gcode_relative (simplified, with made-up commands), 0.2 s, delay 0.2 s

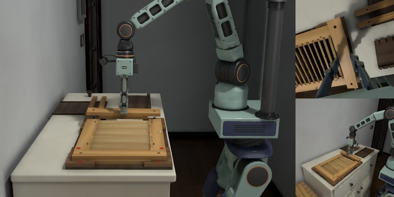R 454 140 63, 1 7 -100, 1 -100 -7, 45. Base. Camera 389 1626 480, -1 -97 -25, -100 1 1

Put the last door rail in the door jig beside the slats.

G91 G1 X0.0 Y0.0 Z0.0 A0.0 B0.0 C0.0 S31.9
